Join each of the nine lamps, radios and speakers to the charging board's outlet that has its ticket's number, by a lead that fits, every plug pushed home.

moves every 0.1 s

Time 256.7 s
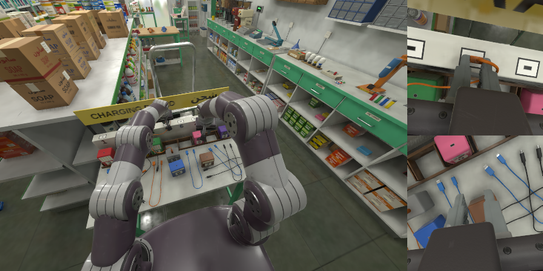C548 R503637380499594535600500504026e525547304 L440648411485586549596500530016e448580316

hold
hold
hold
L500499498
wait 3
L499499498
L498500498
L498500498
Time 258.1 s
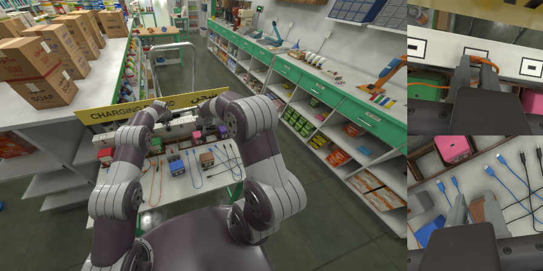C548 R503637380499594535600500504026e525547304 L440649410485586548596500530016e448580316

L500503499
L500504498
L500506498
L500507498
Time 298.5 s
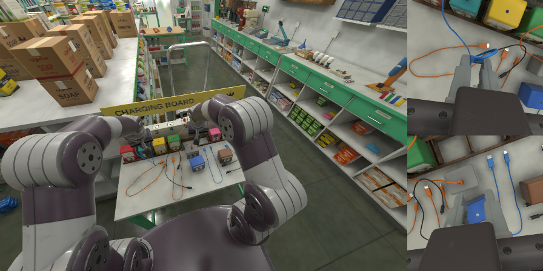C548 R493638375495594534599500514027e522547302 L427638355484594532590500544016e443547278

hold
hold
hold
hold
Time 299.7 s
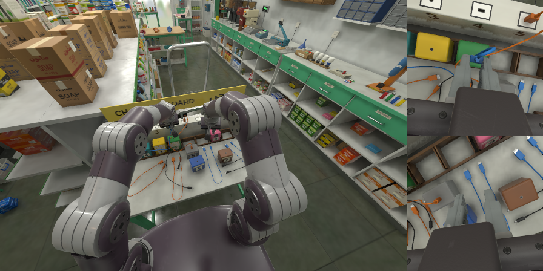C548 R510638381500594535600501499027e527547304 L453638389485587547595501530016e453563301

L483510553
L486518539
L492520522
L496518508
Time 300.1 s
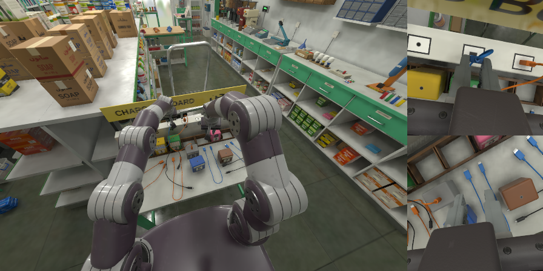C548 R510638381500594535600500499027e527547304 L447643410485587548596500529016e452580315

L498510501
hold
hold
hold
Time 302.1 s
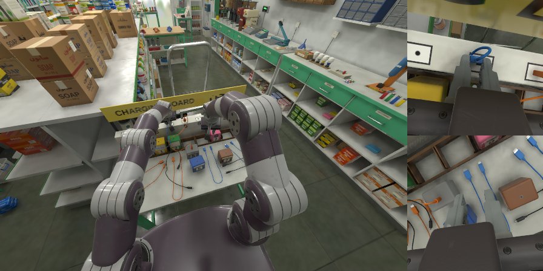C548 R510638381500594535600500499027e527547304 L443651412485586549596500529016e450584317

L504499498
L508499497
L507499497
L505499497
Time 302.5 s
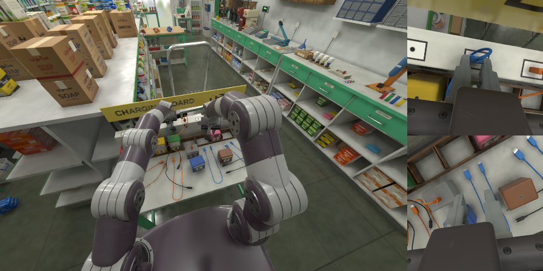C548 R510638381500594535600500499027e527547304 L446651412485586549596500529016e451584316

hold
hold
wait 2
L501498498
L501499498
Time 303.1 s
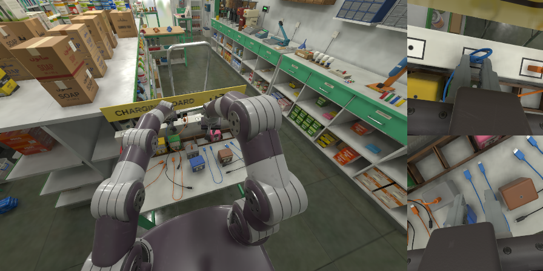C548 R510638381500594535600500499027e527547304 L446651412485586549596500529016e451583316

L500502499
L500504499
L500505499
L500506499
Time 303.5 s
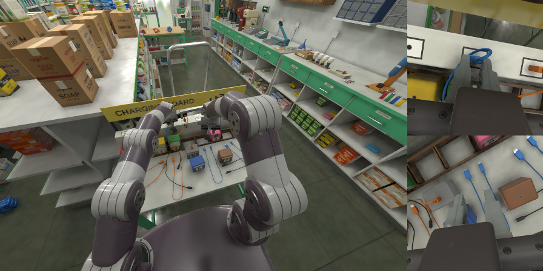C548 R510638381500594535600500499027e527547305 L446652412485586549596500529016e451584317

L499508499
R500500500 L499509499
R500500500 L499511499
L500511499
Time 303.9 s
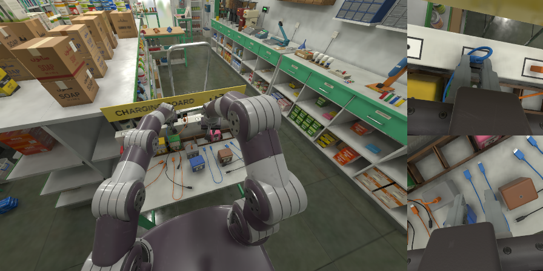C548 R510638382500594535600501499027e527548305 L446653412485585550596500529016e451585317

hold
L500507498
L500505498
L500504498
hold
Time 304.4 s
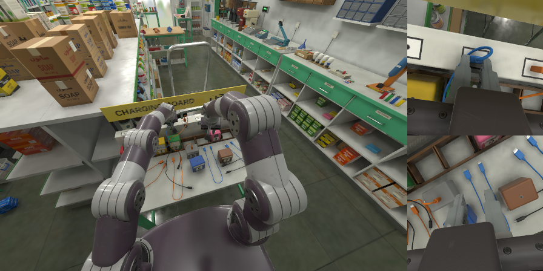C548 R510638381500594535600500499027e527548305 L446653412485586550596500530016e451585317

hold
L500501498499500500515
R499499499 L500499498
R495499498500499500500 L500496499
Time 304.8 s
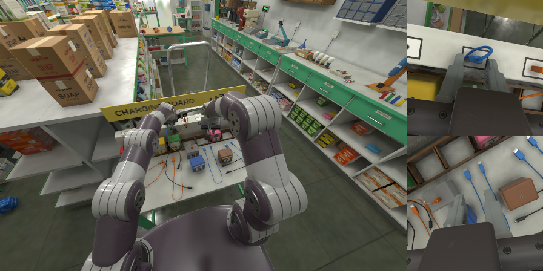C548 R509638381500594535600500499027e527547304 L446653412485586549596500530031e451585316

R488498495501497499500 L500495497
R470498489501493499500 L502487490
R457499485501489500500 L503478481
R465499487500491500500 L500471467499499500500
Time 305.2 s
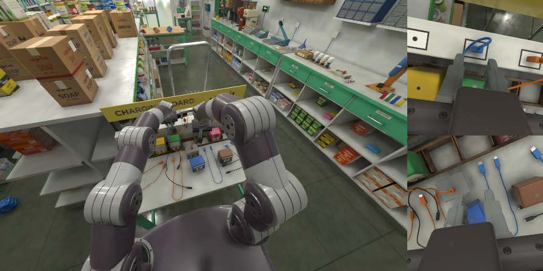C548 R498638377498593536600499508027e523547302 L447649408485586549596500529031e452578313

R480499492500495500500 L494469454497498499500
R491499496 L484475440495496498500
R497499498500499501500 L474485431493494498500
L468493428491494497500
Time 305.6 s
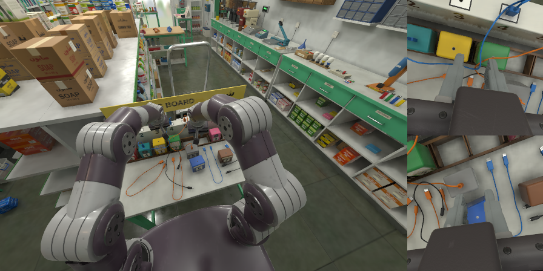C548 R493638376496593535599500513027e522548303 L439638381484589543593499536031e449558296

L467498431491494497500
L470500440492494498500
L476500452493495498500
L486500471495497499500
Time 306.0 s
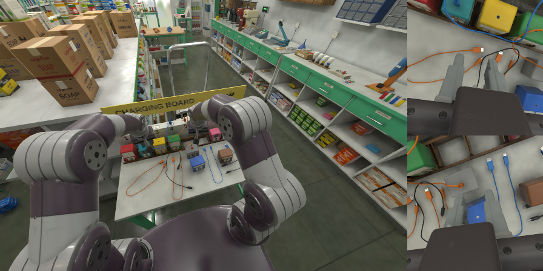C548 R493638376496593535599500513027e522548303 L428638358485593534591499542031e444548281

L495500487497498500500
hold
hold
L500499499
hold
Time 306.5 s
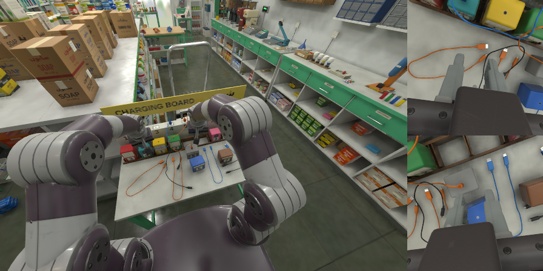C548 R493638376496593535599500513027e522548303 L428638356485594531590500543031e443548279

hold
B498507500
B494519500
B489532500
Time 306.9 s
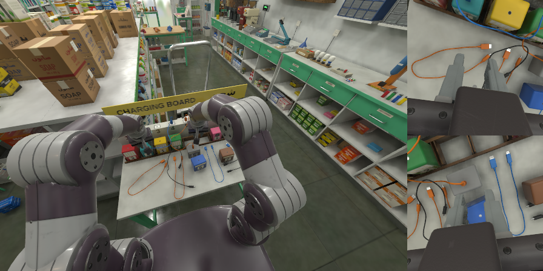C548 R492638375495594535599500513027e521547302 L427638356484594531590501543031e443548279

B485544500
B482552499
B481557499
B481558500
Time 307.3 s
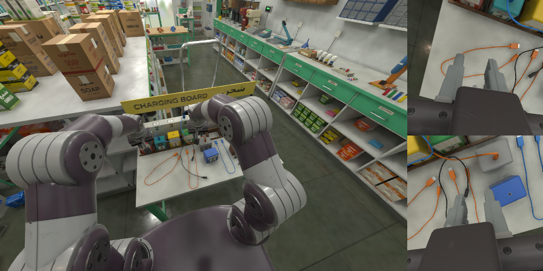C548 R493638376496593535599500513027e525547305 L428638356485594531590500543031e446548281

B481555500
B483549500
B487540500
B491528500
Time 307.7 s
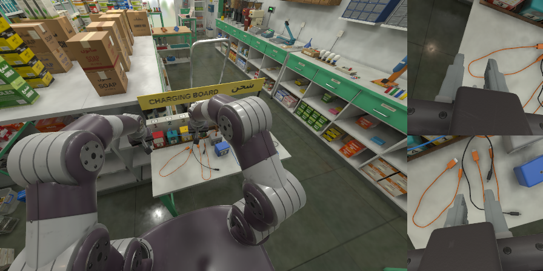C548 R494638377496593536599499513027e525548305 L428638357485594532590500543031e446548281

B495515500
hold
hold
hold
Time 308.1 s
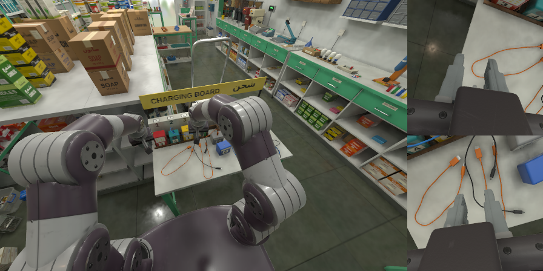C548 R493638376496593535599500513027e522548303 L428638357485594531590500543031e443548279

hold
hold
hold
hold
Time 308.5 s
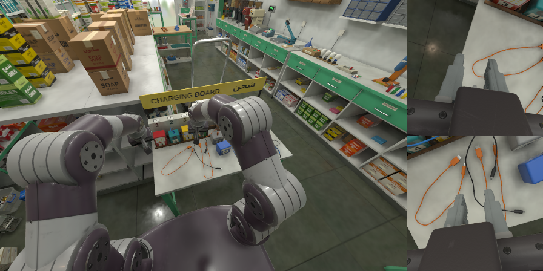C548 R493638376496593535599500513027e522548303 L428638356485594531590500543031e444548279

R500500499500500500514 L499499498
R495503495499497499500 L490499493500497500500
R486509490498494499500 L477499485500493500500
R473518482496488497500 L459499474499487499500
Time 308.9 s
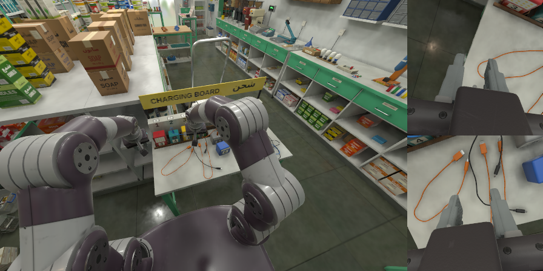C548 R489641373495594533598499519041e520548303 L420638352483594530587500550031e442547277

R462526475493482496500 L444500464498483499500
R453532470492478495500 L437500460498481499500
R447536466491476495500 L437500460498481499500
R446538464490475495500 L447499465499483500500
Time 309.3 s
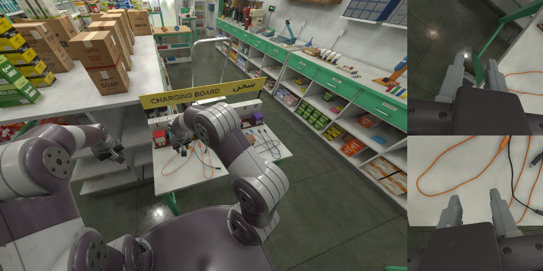C548 R468656360495598519586495550041e509555307 L395638336479595523570499571031e435545272

R446538464490474495500 L459499472499487501500
R448539466490475496500 L477499484498492501500
R451541468491476496500 L491499493
R462538474493481497500
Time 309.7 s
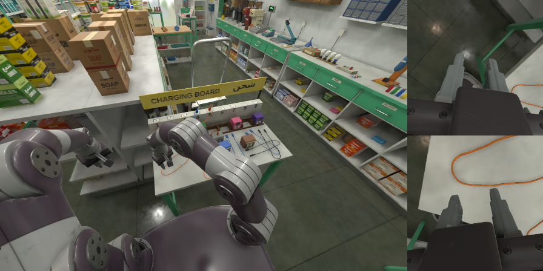C548 R447673347499600504563497578041e491569310 L386638331476595520563500577031e432545270

R473534480495486498500
R485525488497492500500
R494515495
R499506499499499501500
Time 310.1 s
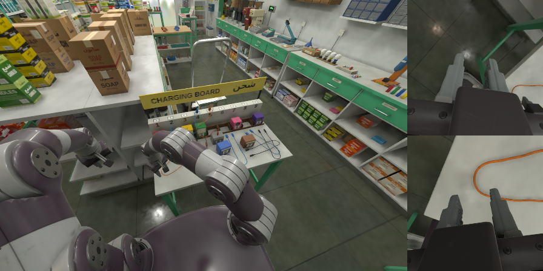C548 R441683342501600500555500584041e483580311 L387638331476595519563500578031e432545270

hold
hold
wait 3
L502499500
R502499500
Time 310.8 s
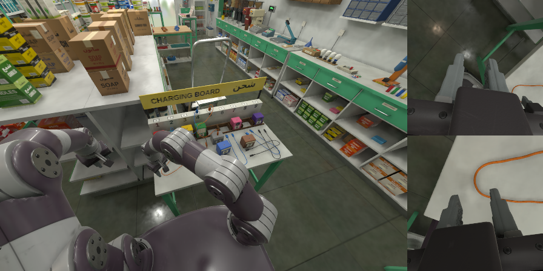C548 R441683343500600499554500584041e483580311 L387638331476595519563500578031e432545270

hold
hold
hold
R500503500501499500477
R500508501501498500500
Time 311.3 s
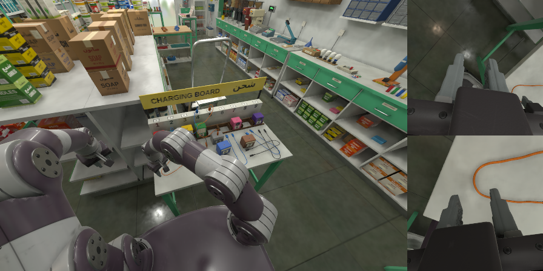C548 R441683343500600500554500584033e483581311 L387638331476595519563500578031e432545270

R500513501500497500500
R499516502500496501500
R499514502
R501510500
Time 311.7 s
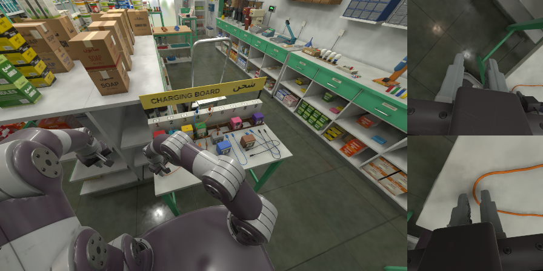C548 R440690344500600500550500587018e481586313 L387638331476595519563500577031e432545270

R501506499
hold
hold
R501499500
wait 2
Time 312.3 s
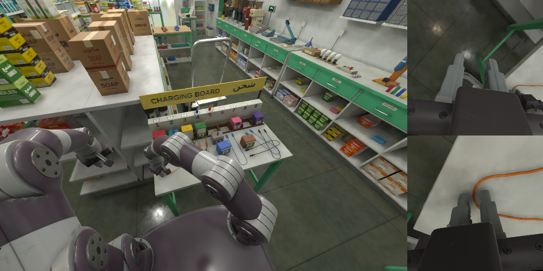C548 R440691344500600500550500587018e481587313 L387638331476595519563500577031e432545270

hold
R501500499
R501502499
R501503499
R501503500
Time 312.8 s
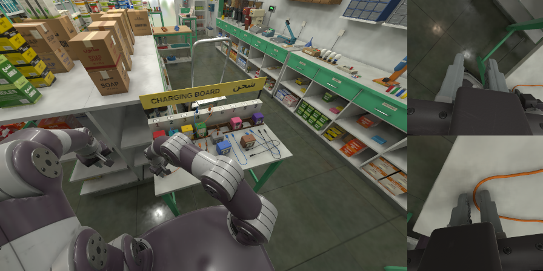C548 R440693344500600500550500587018e481588313 L387638331476595519563500578031e432545270

R501502500
R501499499
hold
hold
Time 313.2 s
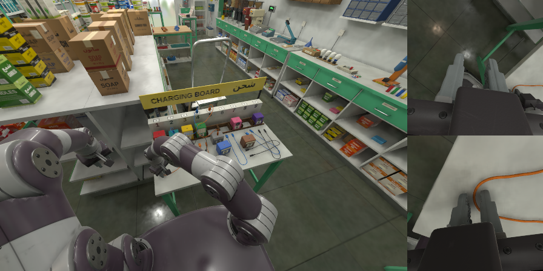C548 R440693344500600500550500587018e481588313 L387638331476595519563500577031e432545270

hold
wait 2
R501499500500500500483
hold
hold
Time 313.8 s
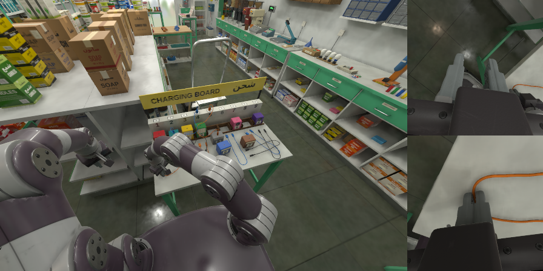C548 R440693344500600500550500587003e481588313 L387638331476595519563500577031e432545270

hold
hold
hold
R501490499
R502480500501499500500
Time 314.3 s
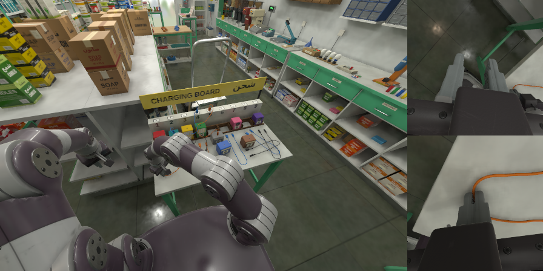C548 R440692344500600500550500587003e481587313 L387638331476595519563500577031e432545270

R505466504503495500500
R509454509505491500500
R515445517509483500500
R521442525514476500500
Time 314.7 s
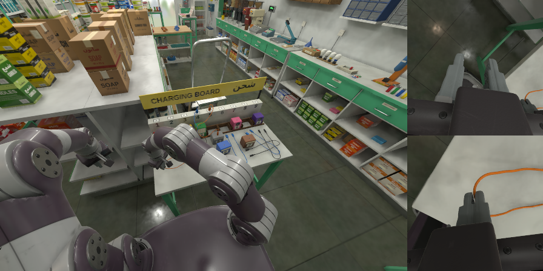C548 R443673348498600508537493593003e487573310 L387638331476595519563500577031e432545270

R525441530517472500500
R526440531518471500500
R525441530518471500500
R523443528517472500500
